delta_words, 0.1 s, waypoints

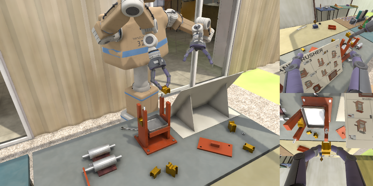R 96 473 910, 23 86 -46, 90 0 45, 19, tips 0 -18 145, 0 17 146. L 304 409 1079, -16 50 -85, -99 -11 12, 126, tips 0 75 146, 0 -74 147. Base. Camera 788, -2 49 87, 100 5 0

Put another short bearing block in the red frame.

R down 29 away 2 tipnear 1 tipright 1 close 14t500531483i500456471 L right 0 tipaway 0 B500500500
